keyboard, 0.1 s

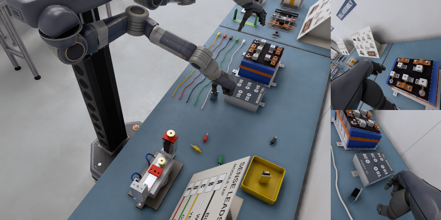R 236 801 766, 0 100 0, 100 0 7, 25, tips 15 19 124, 15 75 125, 7 43 74, -10 40 66, -21 39 59. L 392 671 1071, 7 100 -4, -95 6 -30, 96, tips 15 12 123, 21 -106 124, 4 -106 125, -13 -107 122, -28 -104 102. Base. Camera 902, 0 76 64, 100 1 0

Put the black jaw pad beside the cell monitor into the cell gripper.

R> a6 w18 q1
